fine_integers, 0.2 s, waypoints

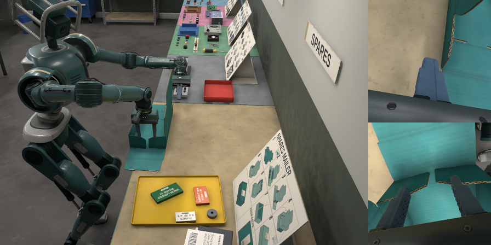R 436 -140 83, 3 0 -100, -100 0 -3, 58. L 548 228 76, 0 -78 -63, -100 0 0, 0. Base. Camera 692 -1364 944, -6 84 -54, 100 7 0
43591,-14036,8252,-22051,22066,-273,5802,54816,22813,7563,16929,-16877,8121,0,0,0,0

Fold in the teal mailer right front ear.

43519,-14182,7260,-22144,22164,-200,6000,55562,22245,5607,17315,-17169,7824,0,-10,3,2
